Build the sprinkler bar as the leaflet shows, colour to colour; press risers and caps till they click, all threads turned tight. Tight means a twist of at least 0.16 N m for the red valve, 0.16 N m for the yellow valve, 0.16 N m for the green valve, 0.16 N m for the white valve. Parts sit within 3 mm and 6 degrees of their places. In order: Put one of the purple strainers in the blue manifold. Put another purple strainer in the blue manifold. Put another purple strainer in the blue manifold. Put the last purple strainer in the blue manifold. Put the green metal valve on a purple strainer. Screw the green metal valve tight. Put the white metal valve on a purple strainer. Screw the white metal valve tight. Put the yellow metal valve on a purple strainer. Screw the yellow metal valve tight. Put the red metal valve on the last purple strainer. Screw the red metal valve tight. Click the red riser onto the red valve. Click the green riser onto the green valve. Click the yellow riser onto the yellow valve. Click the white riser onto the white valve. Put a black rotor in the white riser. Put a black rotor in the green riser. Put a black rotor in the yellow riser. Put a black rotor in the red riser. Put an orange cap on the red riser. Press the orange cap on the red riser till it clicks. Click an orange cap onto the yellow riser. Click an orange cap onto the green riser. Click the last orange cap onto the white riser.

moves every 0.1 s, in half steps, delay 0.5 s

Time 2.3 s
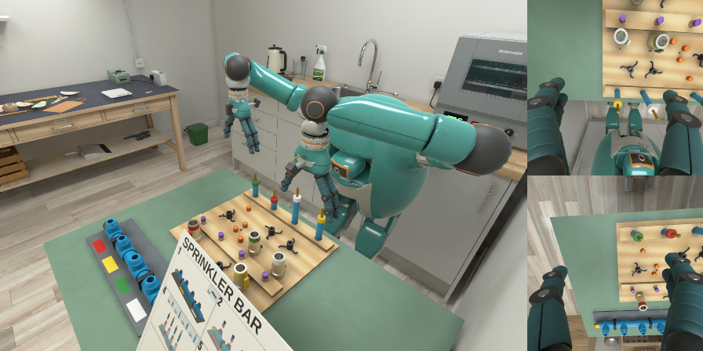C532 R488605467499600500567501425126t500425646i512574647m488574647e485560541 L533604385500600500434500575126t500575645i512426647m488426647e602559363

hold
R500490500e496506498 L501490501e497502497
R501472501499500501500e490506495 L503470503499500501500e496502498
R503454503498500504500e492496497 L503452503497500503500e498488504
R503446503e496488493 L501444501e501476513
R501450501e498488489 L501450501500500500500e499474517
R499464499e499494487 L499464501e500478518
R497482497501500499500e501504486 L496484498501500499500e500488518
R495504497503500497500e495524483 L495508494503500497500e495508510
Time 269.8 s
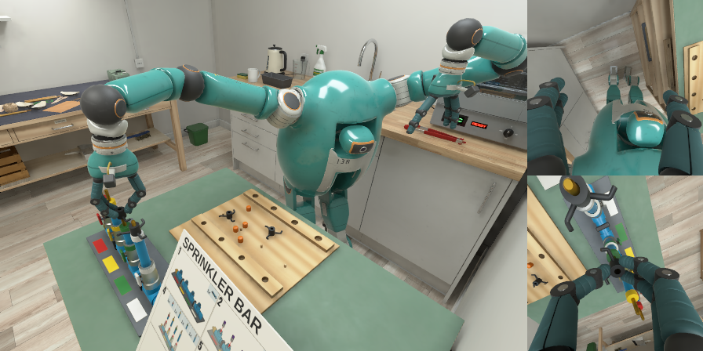C532 R427603375489599497407489464010t500486645i512513646m488514646e454552448 L628578439500600500406500467126t500575645i512426647m488426647e691538471

R500516500
R500508500t500505498i500496498m500495498
R500504500t500502499i500498499m500498499
Rt500499500i500501500m500501500
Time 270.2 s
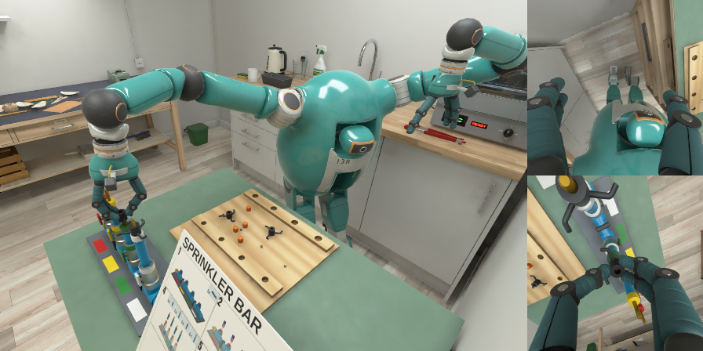C532 R427606374489599497407489464010t500486645i512513646m488514646e454552448 L628578439500600500406500467126t500575645i512426647m488426647e691538471

R500502500t500498500i500502500m500502500
Rt500497500i500504500m500504500
Rt500496500i500504500m500505500
Rt500494500i500506500m500506500
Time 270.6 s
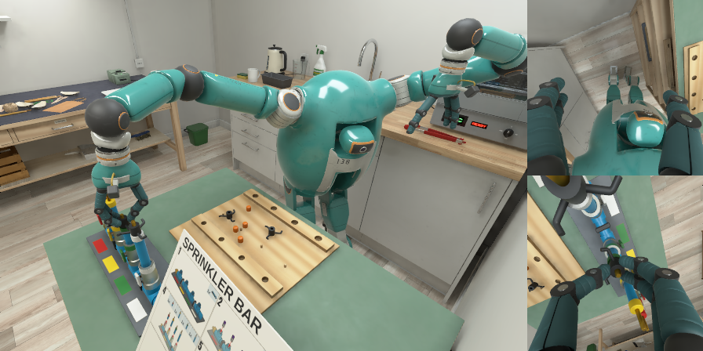C532 R427609375489599497407489464010t500486645i512513646m488514646e454552449 L628578439500600500406500467126t500575645i512426647m488426647e691538471

Rt500495500m500504500
hold
R500494500
R500470500t500499500
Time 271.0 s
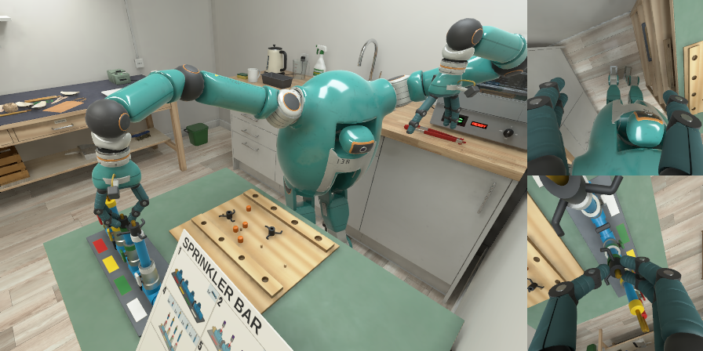C532 R427610374489599497407489464016t500483645i512516646m488517646e454552448 L628578439500600500406500467126t500575645i512426647m488426647e691538471

R506446500
R533436501500496500500
R562442501500490500500
R586466501500484500500
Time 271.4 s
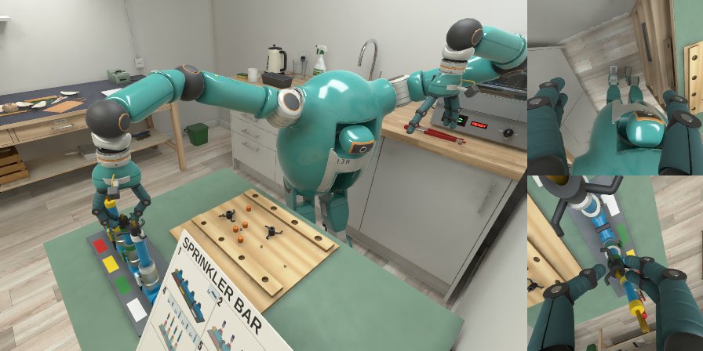C532 R427610375489599497407489464026t500478645i512521646m488522646e454552448 L628578439500600500406500467126t500575645i512426647m488426647e691538471

R601494499500482500500
R608512498500482500500
R606520499500484500500
R605526501500484500500
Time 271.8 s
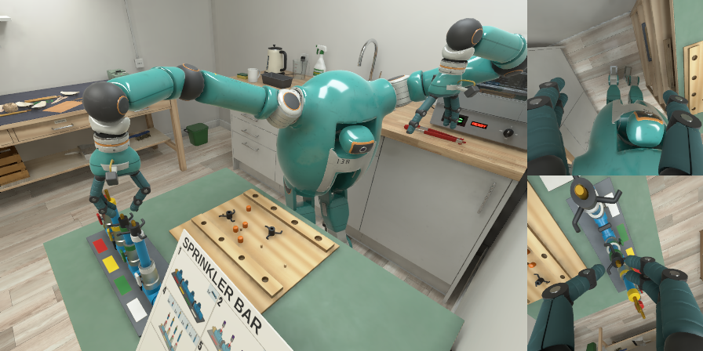C532 R432598374489599497408489462027t500477645i512521646m488522646e454551450 L627578439500600500406500467126t500575645i512426647m488426647e691538471

R605530501500482500500
R603534499500482500500
R603536499499482499500
R601540499499484499500
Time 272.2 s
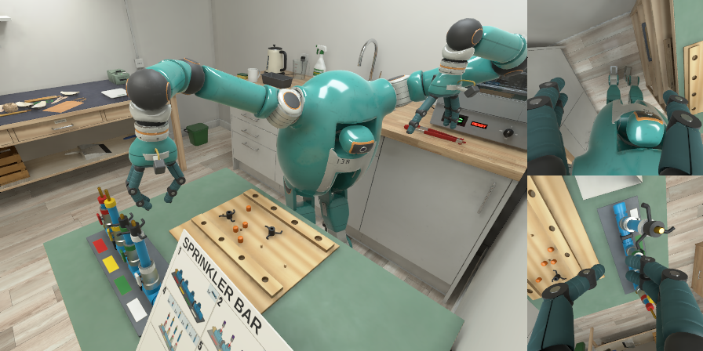C532 R451597375489599495413488452027t500477645i512521646m488522646e454549452 L628578439500600500406500467126t500575645i512426647m488426647e691538471

R601542499500484500500
R601544499500482500500
R599546500500482500500e519536446
R596548500500484500500
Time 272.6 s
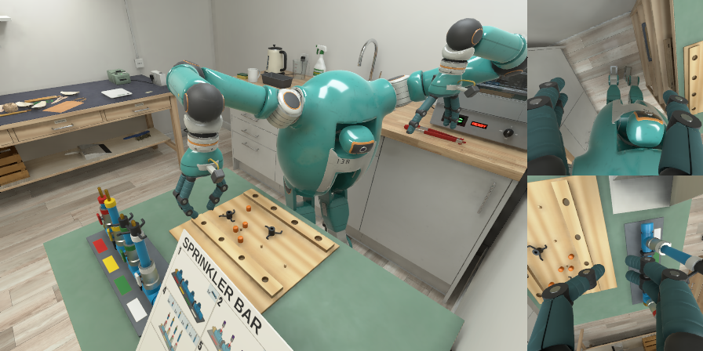C532 R474603375489599493421487441027t500477645i512521646m488522646e454550449 L628578439500600500406500467126t500575645i512426647m488426647e691538471

R595548499500484500500
R596554500500484500500
R594554500500484500500
R591558500500486500500
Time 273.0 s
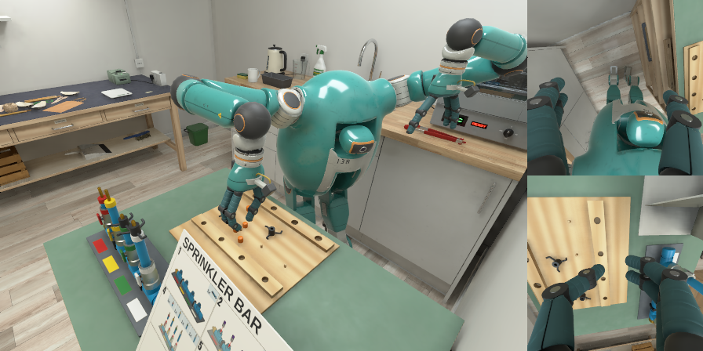C532 R497612375489599491429486431027t500477645i512521646m488522646e456558439 L628578439500600500406500467126t500575645i512426647m488426647e691538471

R588560500499486499500
R582558499499486499500
R574556499500488500500
R557546501500490500500e543530470
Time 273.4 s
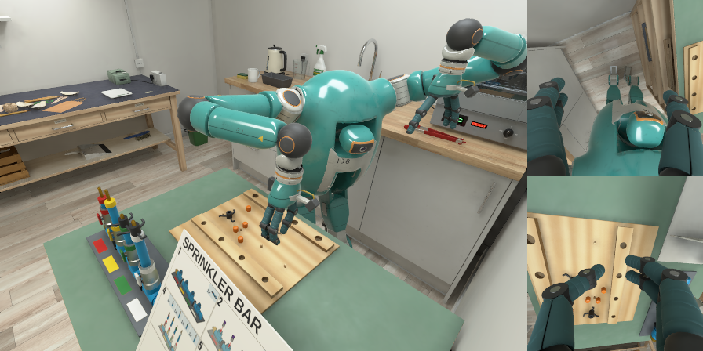C532 R521624375490599489440486422027t500477645i512521646m488522646e466571422 L628578439500600500406500467126t500575645i512426647m488426647e691538472

R538534501499492499500
R518518500
R506506500
R500502500500500500500
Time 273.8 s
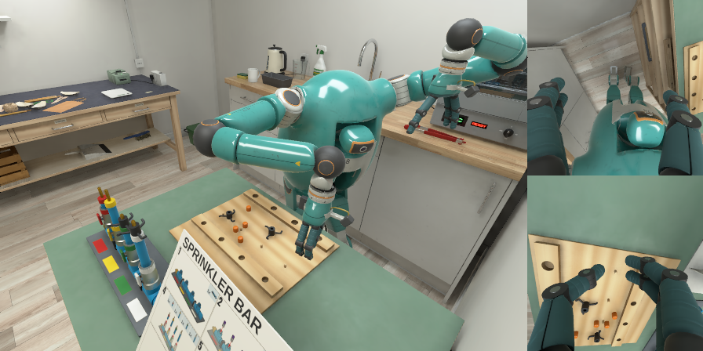C532 R540637375492599488448486416027t500477645i512521646m488522646e478582412 L628578439500600500406500467126t500575645i512426647m488426647e691538472

hold
B499500500
B493497500
B482492500
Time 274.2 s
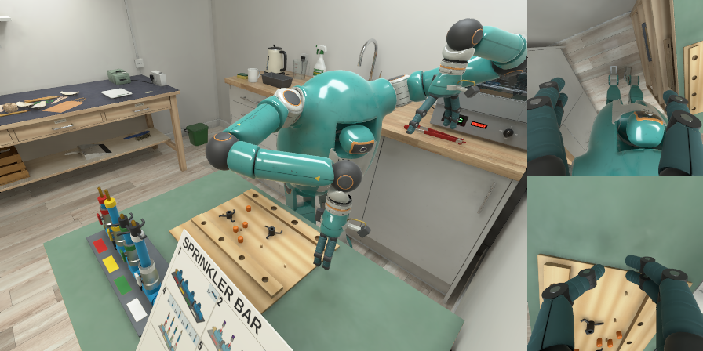C532 R547643375493599487452485413027t500477645i512521646m488522646e481585409 L628578439500600500406500467126t500575645i512426647m488426647e691538471

B469487501
B458482501
B451478501
B447477502
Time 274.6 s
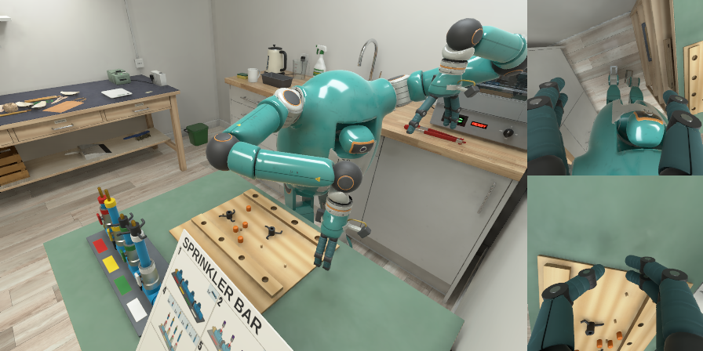C532 R547644376492599488452485413027t500477645i512521646m488522646e481585410 L628578439500600500406500467126t500575645i512426647m488426647e690538472

B445477502
B448478501
B454480501
B462483501
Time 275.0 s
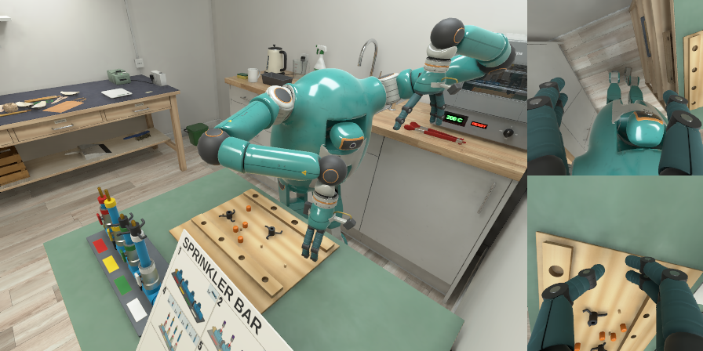C532 R536644388492599488452485413027t500477645i512521646m488522646e468585423 L617578451500600500406500467126t500575645i512426647m488426647e678538486

B474488501
B487494500
hold
hold
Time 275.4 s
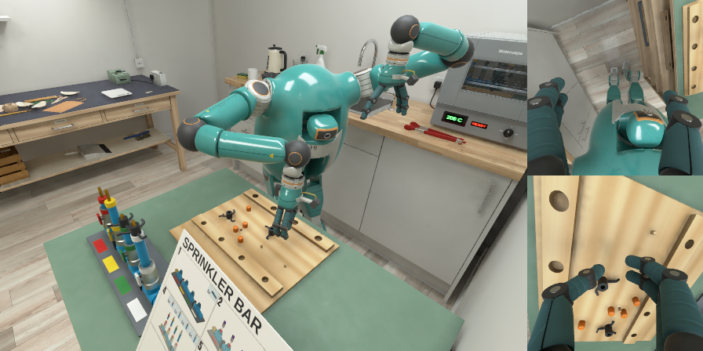C532 R521644404493599487453485413027t500477645i512521646m488522646e455585438 L601578468500600500406500467126t500575645i512426647m488426647e665538501

hold
hold
hold
hold
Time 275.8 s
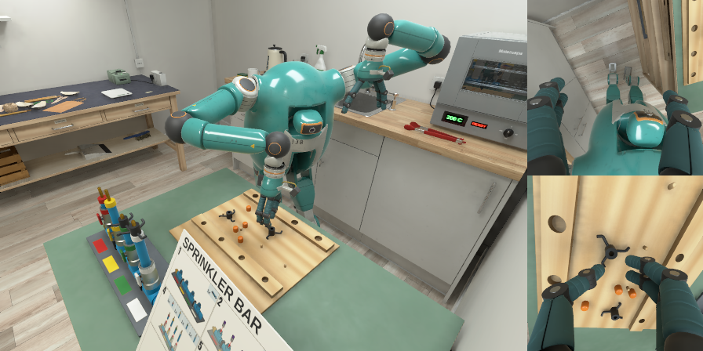C532 R512643415493599487453485413027t500477645i512521646m488522646e446585447 L591577479500600500406500466126t500575645i512426647m488426647e655538511

hold
hold
hold
hold
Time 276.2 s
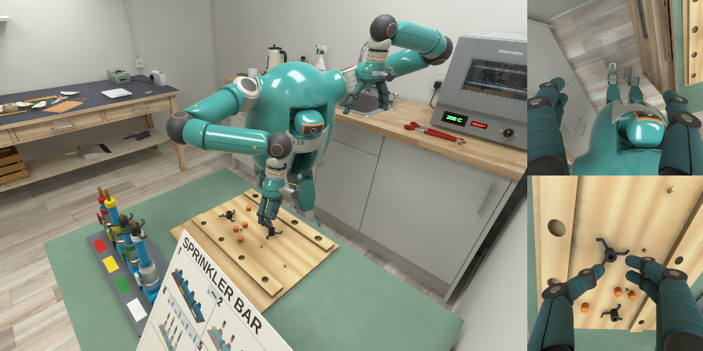C532 R512644414493599487453485413027t500477645i512521646m488522646e446585447 L592578478500600500406500466126t500575645i512426647m488426647e656538511

R508518501
R517538498
R513542499
R504532499t500503500i500497500m500497500
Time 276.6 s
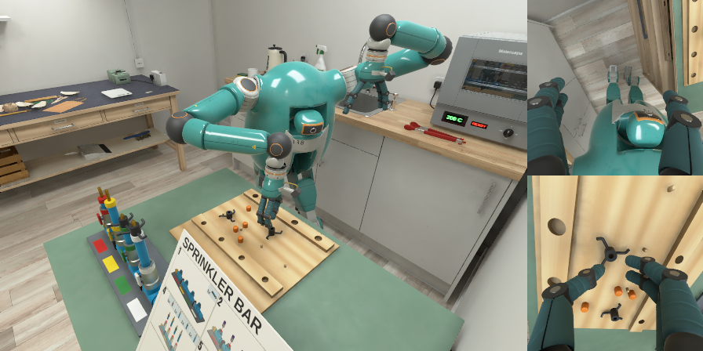C532 R512644414493599487453485413027t500477645i512521646m488522646e446585447 L592578478500600500406500466126t500575645i512426647m488426647e656538511

R500520500t500504500i500496500m500496500
Rt500504500i500496500
R500502500t500504500i500496500m500496500
Rt500504500i500496500m500496500
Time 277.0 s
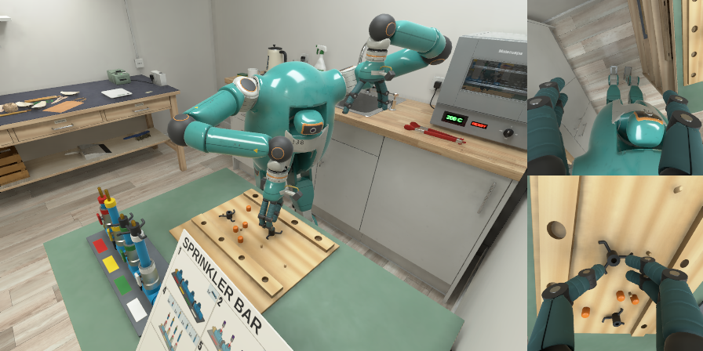C532 R515649414493599488453486413027t500477645i512521646m488522646e448588446 L592578478500600500406500466126t500575645i512426647m488426647e656538511

Rt500504500i500496500m500496500
Rt500500501i500500501m500500501
Rt500503499i500498499m500498499
Rt500506497i500495498m500495498
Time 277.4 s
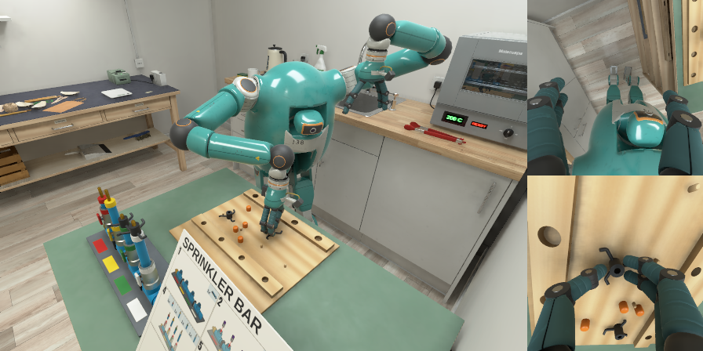C532 R515652414493599487453485413020t500481645i512518646m488518646e448590446 L592578478500600500406500466126t500575645i512426647m488426647e656538511

Rt500509497i500493498m500493498
hold
R497496500
R485478498500504500500i500494498
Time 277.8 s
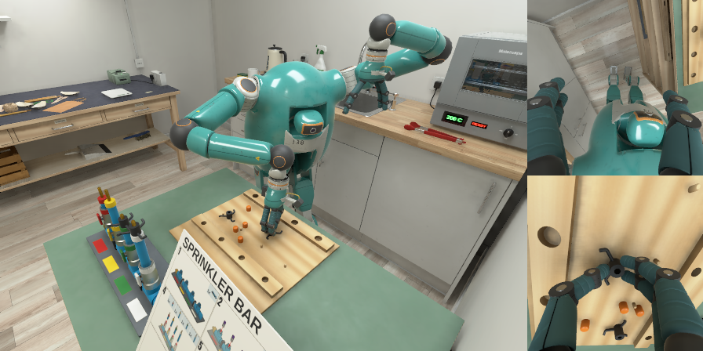C532 R515653414493599487453485413014t500484645i512515647m488516647e448590446 L592578478500600500406500466126t500575645i512426647m488426647e656538511

R465458494500508500500m500494498
R440446489500512500500
R421440487500516500500
R413438486500518500500
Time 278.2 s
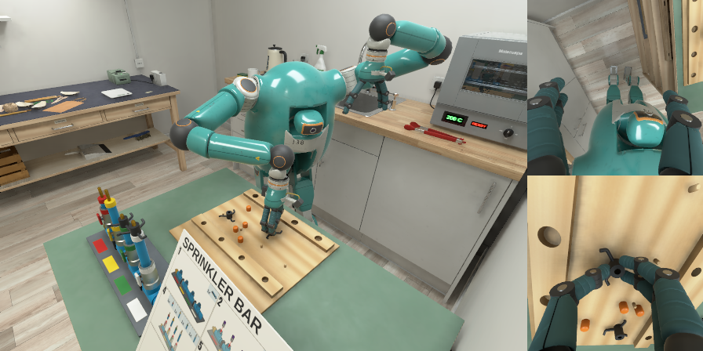C532 R515653414493599487453486413010t500486645i512513646m488514646e448589446 L592578478500600500406500466126t500575645i512426647m488426647e656538511

R412440485500518500500
R410440483500520500500
R408440483500520500500
R409444484500520500500
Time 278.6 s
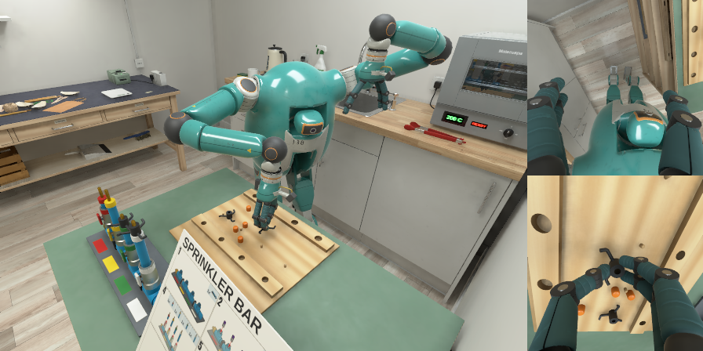C532 R505643412492599488447485417010t500486645i512513646m488514646e440582451 L592578478500600500406500466126t500575645i512426647m488426647e656538511

R409446484501520501500
R408444483501520501500
R408444483500518500500
R408444483500518500500
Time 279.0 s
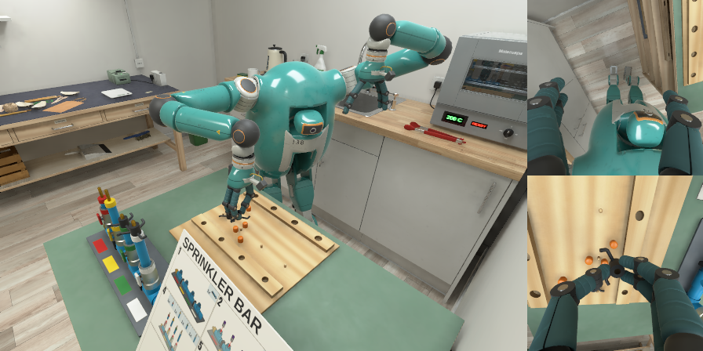C532 R485629408490599489435485426010t500486645i512513646m488514646e429571461 L592578478500600500406500466126t500575645i512426647m488426647e656538511

R408444483500520500500
R408448483499520501500
R408448483499520501500
R406448484500520500500
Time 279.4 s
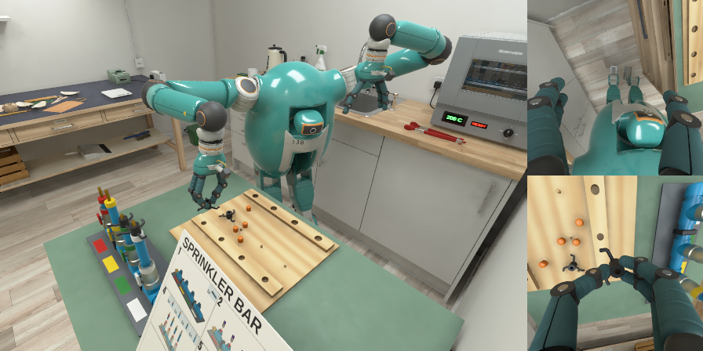C532 R464617404489599491424486436010t500486645i512513646m488514646e424564469 L592578478500600500406500466126t500575645i512426647m488426647e656538511

R406450484500520500500
R410456483500518503500e511496488
R419462484500516503500
R437474489499514501500
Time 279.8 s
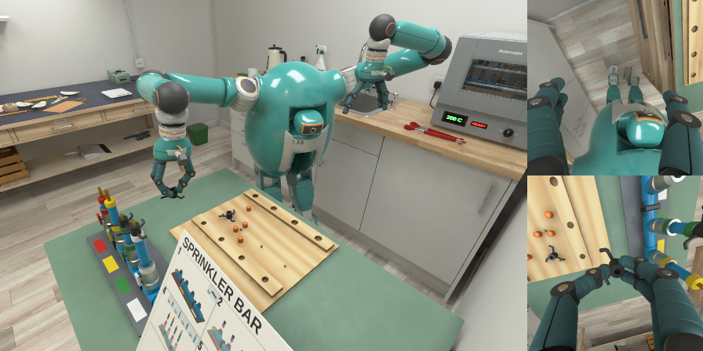C532 R446607401488599493417486447010t500486645i512513646m488514646e423560473 L592578478500600500406500466126t500575645i512426647m488426647e656538511

R457488493501510501500
R478496496501506501500
R493500498
R499500499499500501500
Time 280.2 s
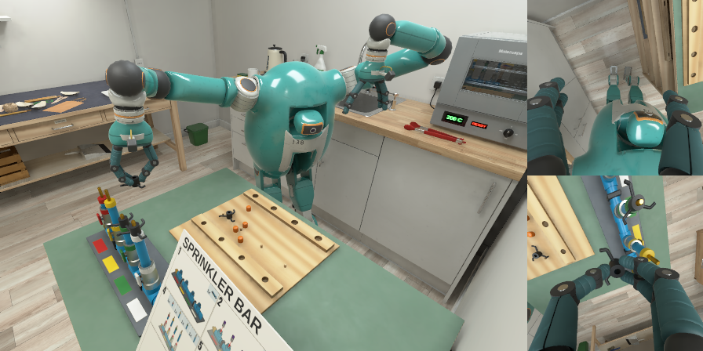C532 R423595397487599495409486461010t500486645i512513646m488514646e425559470 L592578478500600500406500466126t500575645i512426647m488426647e656538511

hold
R499500499
R492504488
R487510479
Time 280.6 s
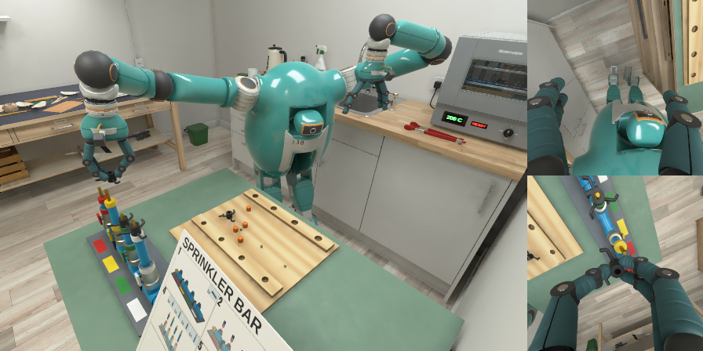C532 R415592395487599496407486467010t500486645i512513646m488514646e426559468 L592578478500600500406500466126t500575645i512426647m488426647e656538511

R487514482501500499500
R489514488
R495512494
R499508499
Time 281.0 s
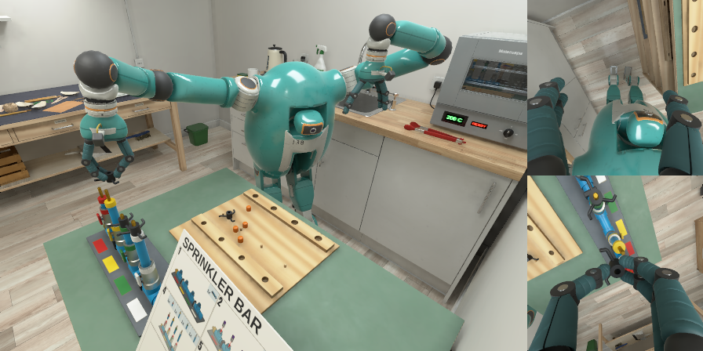C532 R415592395486599496407486467010t500486645i512513646m488514646e427560467 L592578478500600500406500466126t500575645i512426647m488426647e656538511

R499508501
R499508501499500499500
R500510500
R500512500
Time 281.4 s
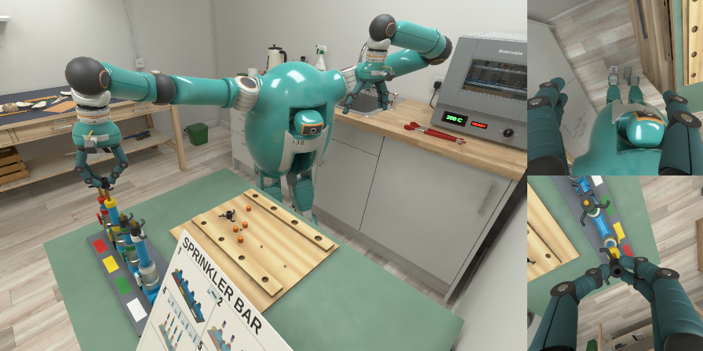C532 R412595391487599496407487467010t500486645i512513646m488514646e429561464 L592578478500600500406500466126t500575645i512426647m488426647e656538511

hold
hold
R500500500
hold
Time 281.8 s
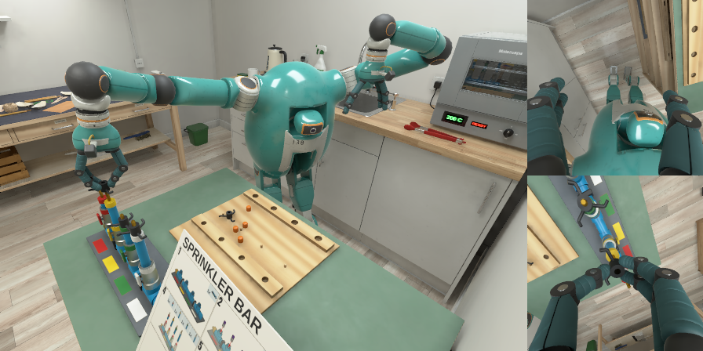C532 R412597391488599496407487467010t500486645i512513646m488514646e428562465 L592578478500600500406500466126t500575645i512426647m488426647e656538511

R500502500
R500512500
R500522500
R500526500
R500524500
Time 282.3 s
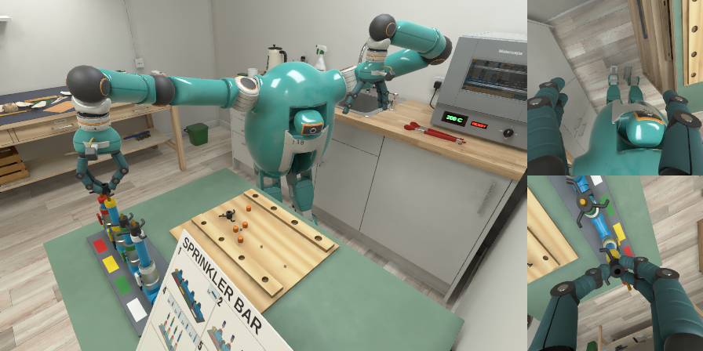C532 R412598391488599496407487467010t500486645i512513646m488514646e428562465 L592578478500600500406500466126t500575645i512426647m488426647e656538511

R500516500
R500508500t500505498i500496498m500496498
Rt500502499i500499499m500498499
R501502499t500499500i500501500m500501500
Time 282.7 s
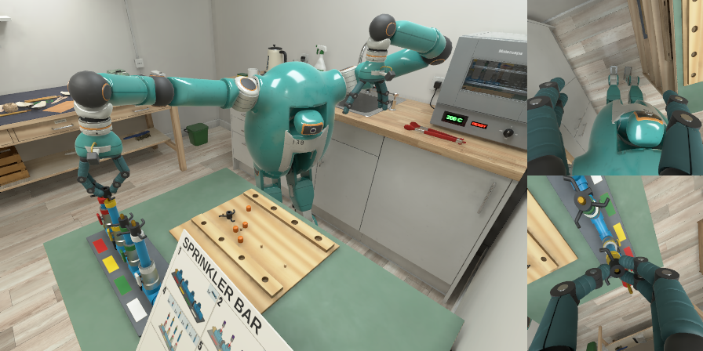C532 R412602391488599496407487467010t500486645i512513646m488514646e427563466 L592578478500600500406500466126t500575645i512426647m488426647e656538511

Rt500498500i500502500m500502500
R500502500t500497500i500503500m500503500
Rt500496500i500504500m500504500
Rt500494500i500506500m500506500
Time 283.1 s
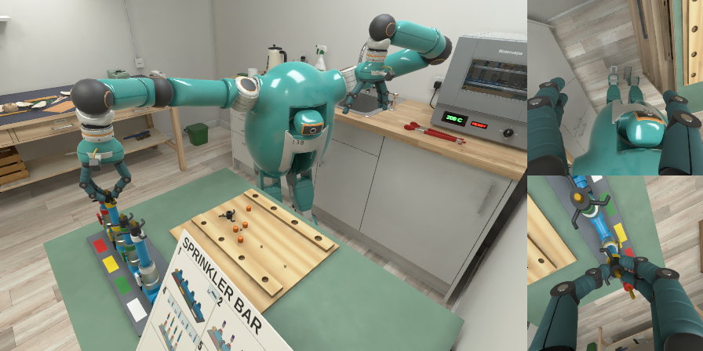C532 R412604391488599496407487467011t500486645i512514646m488514646e426564466 L592578478500600500406500466126t500575645i512426647m488426647e656538511

hold
hold
R500476500t500498500
R504452502500496500500
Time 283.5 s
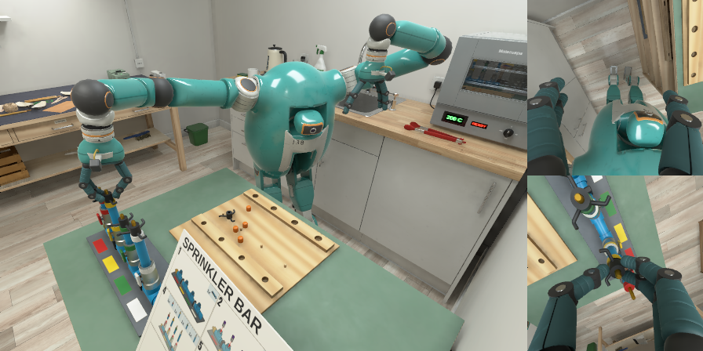C532 R412605391488599496407487467017t500483645i512517646m488517646e426564466 L592578478500600500406500466126t500575645i512426647m488426647e656538511

R527454516500478500500
R552474532500456500500
R565502541501442499500
R572528546503436497500
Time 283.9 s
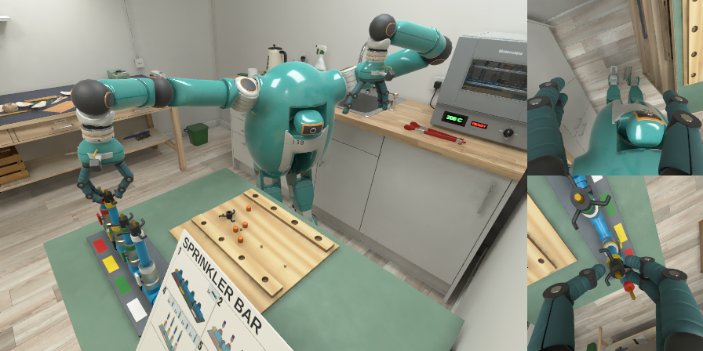C532 R412603391488599496407487467026t500478645i512521646m488522646e427563466 L592578478500600500406500466126t500575645i512426647m488426647e656538511

R575544546503436497500
R577550544502436496500
R574554544502436496500
R571556544503438497500
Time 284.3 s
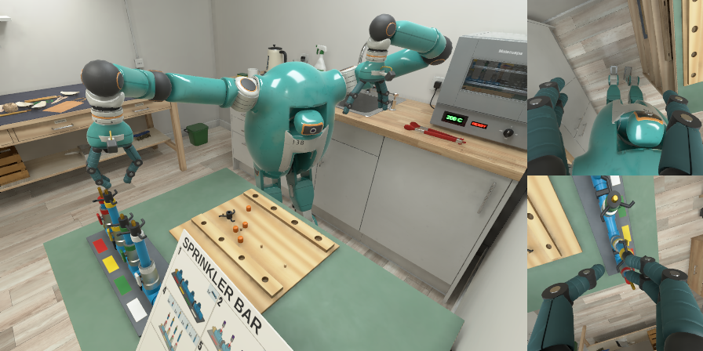C532 R420596396489599493417487446027t500477645i512521646m488522646e424560470 L592578478500600500406500466126t500575645i512426647m488426647e656538511

R570558543503440497500
R568562541503442497500
R567562540503444500500
R566564538503444500500
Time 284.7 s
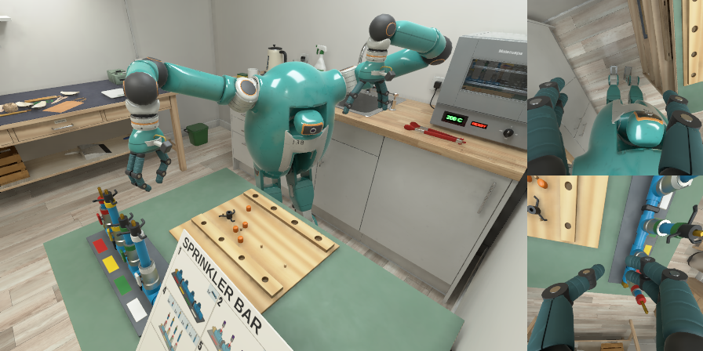C532 R438608407495599490457489410027t500477645i512521646m488522646e419552485 L592578478500600500406500466126t500575645i512426647m488426647e656538511

R563566535503444500500
R560566535503448500500
R555564532503454500500
R546560528501460499500
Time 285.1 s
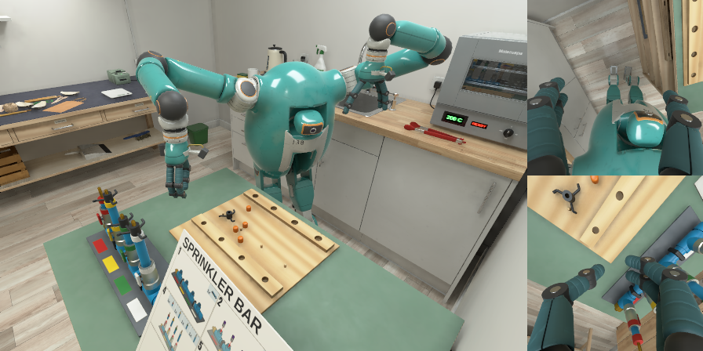C532 R454621417499600491500491400027t500477645i512521646m488522646e419550487 L592578478500600500406500466126t500575645i512426647m488426647e656538511

R535550522501470499500
R523534514501480499500
R511518506500490500500
hold
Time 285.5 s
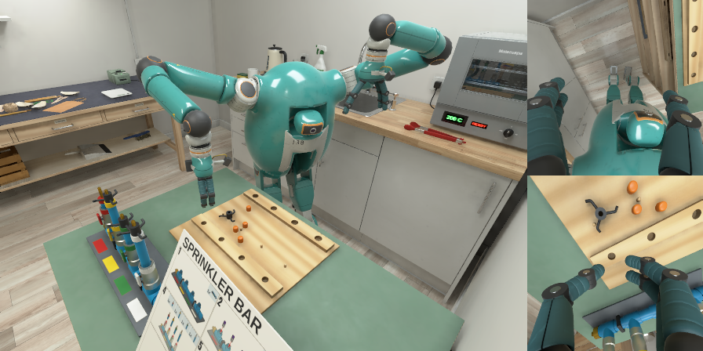C532 R467635425502600493539493408027t500477645i512521646m488522646e419555483 L592578478500600500406500466126t500575645i512426647m488426647e656538511

R500500500
hold
R501500501
R514506509501500501500
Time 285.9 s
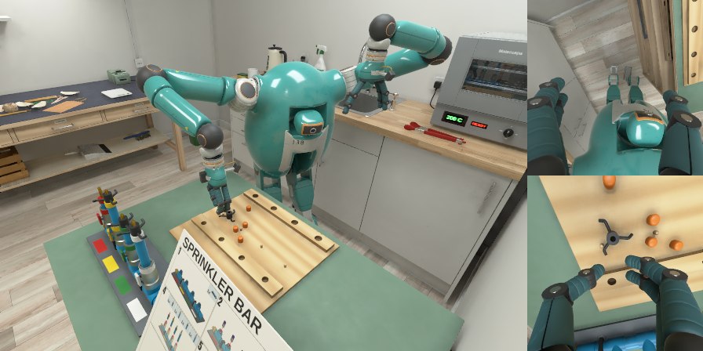C532 R473643428504600495554494416027t500477645i512521646m488522646e419559480 L592578478500600500406500466126t500575645i512426647m488426647e656538511

R526516517
R533524519501500501500
R529530517e507522478
R515530511501500501500e507514483
R505526503t500504500i500497500m500497500
R500524503i500496500m500496500
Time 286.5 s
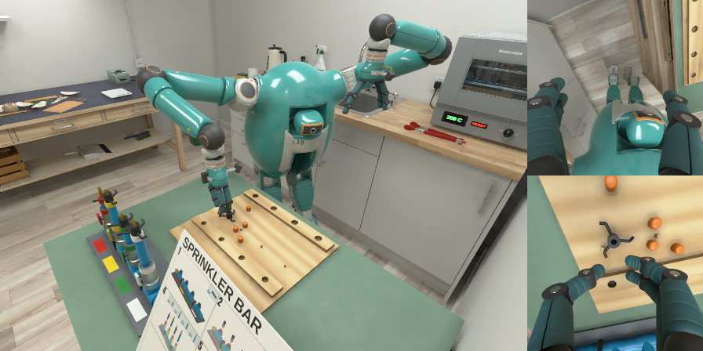C532 R475645430503600495554494416027t500477645i512521646m488522646e419561478 L592578478500600500406500466126t500575645i512426647m488426647e656538511

Rt500504500
R499502501t500504500i500496500m500496500
Rt500504500i500496500m500496500
Rt500504500i500496500m500496500
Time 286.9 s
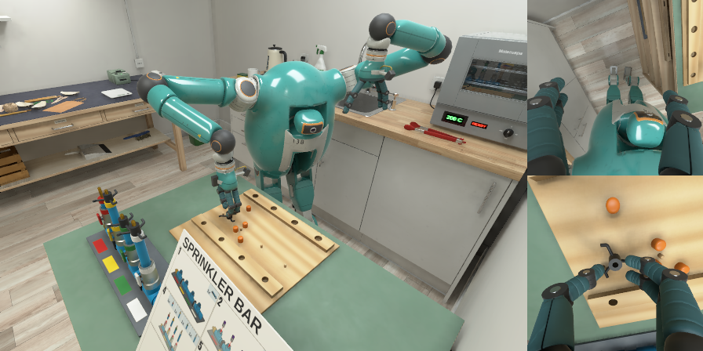C532 R479651433502600496554496416027t500477645i512521646m488522646e421566474 L592578478500600501406500466126t500575645i512426647m488426647e656539510

Rt500501500i500501500m500501500
Rt500504499i500498500m500498500
R500500500t500506497i500495498m500495498
Rt500508497i500493498m500493498
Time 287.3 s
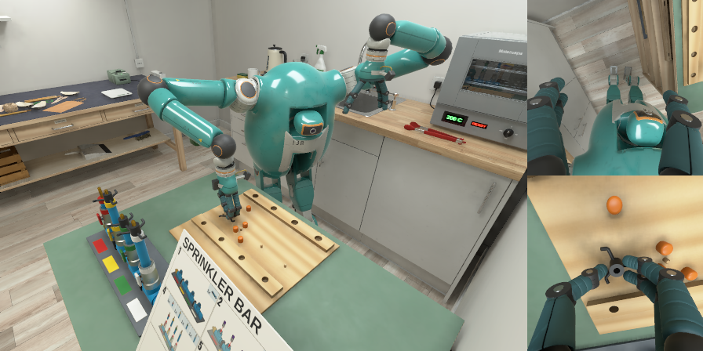C532 R479653433502600496554495416017t500482645i512517646m488517646e421566474 L592578478500600500406500466126t500575645i512426647m488426647e656538511

hold
R497496500
R487476498500498500500
R473452494
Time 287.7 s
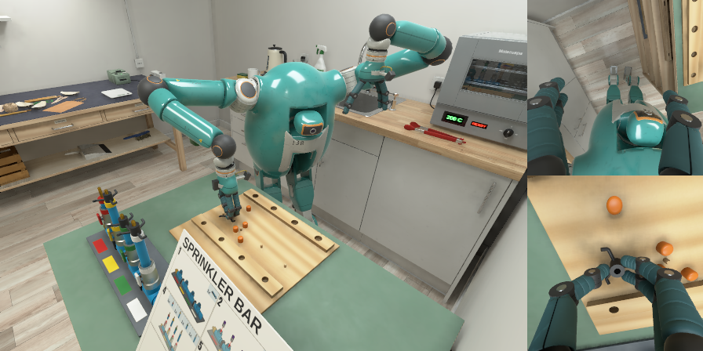C532 R479653433502600496554496416014t500485645i512515646m488516646e421566474 L592578478500600500406500466126t500575645i512426647m488426647e656538511

R450436486500496500500
R430430482500492500500
R421430480500492500500
R416434478501492499500
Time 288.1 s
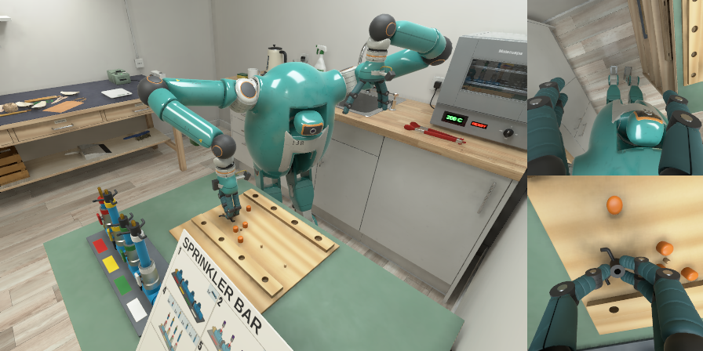C532 R479652433502600496555496416010t500486644i512514646m488514646e420564475 L592578478500600500406500466126t500575645i512426647m488426647e656538511

R414436478501490499500
R411438477500490500500
R411442477499490501500
R409444476500490500500
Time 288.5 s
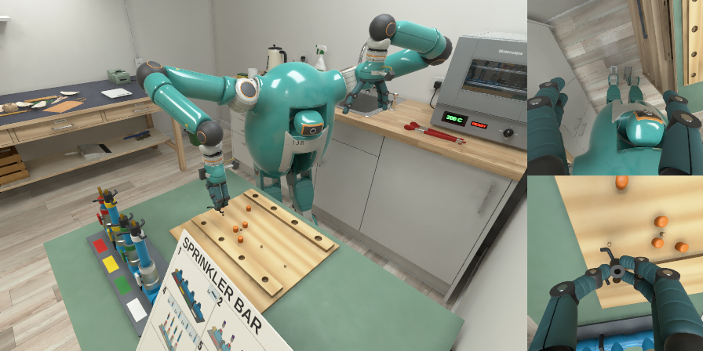C532 R466638430502600496558496419010t500486644i512514646m488514646e419552486 L592578478500600500406500466126t500575645i512426647m488426647e656538511

R407446476500490500500
R408450477500490503500
R407452476500490503500
R407454476500490500500
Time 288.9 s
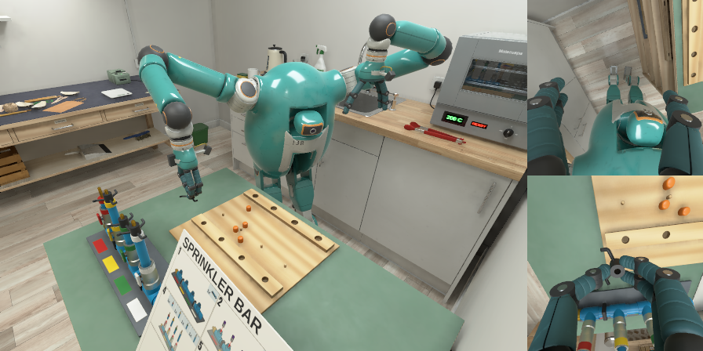C532 R447624424503600496563495423010t500486644i512514646m488514646e419545494 L592578478500600500406500466126t500575645i512426647m488426647e656538511

R402458474500490500500
R401464473500490503500
R405472474500490503500
R411482477499492501500
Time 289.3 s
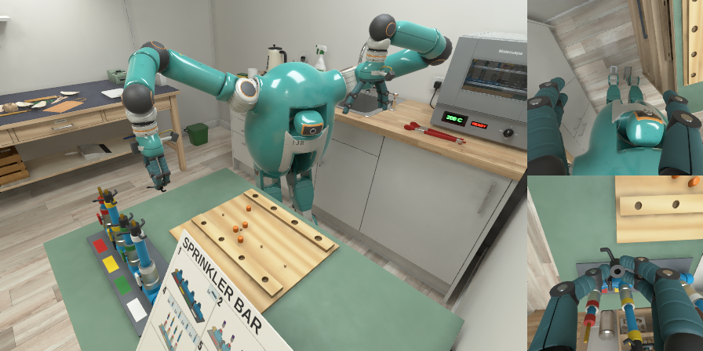C532 R427612419503600497569496428010t500486644i512514646m488514646e419545495 L592578478500600500406500466126t500575645i512426647m488426647e656538511

R429494483499494501500
R451500487500496503500
R475502493
hold
